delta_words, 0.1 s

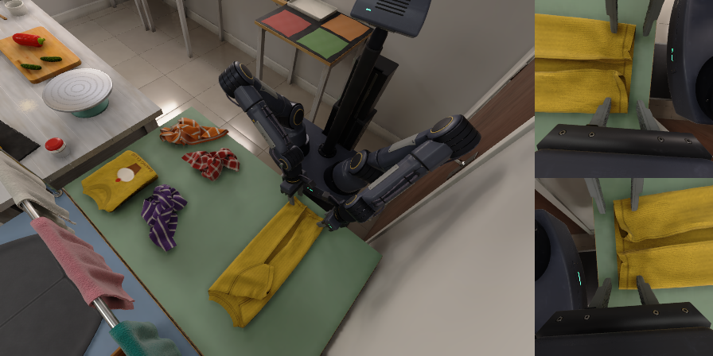R 183 916 462, 23 95 -20, -65 0 -76, 44. L 287 916 371, -23 95 21, 66 0 75, 45. Base. Camera 1747, 6 86 51, 100 -7 0

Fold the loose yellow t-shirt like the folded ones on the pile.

R right 1 down 9 near 1 tipaway 0 L down 10 away 3 tipaway 0 B500500500
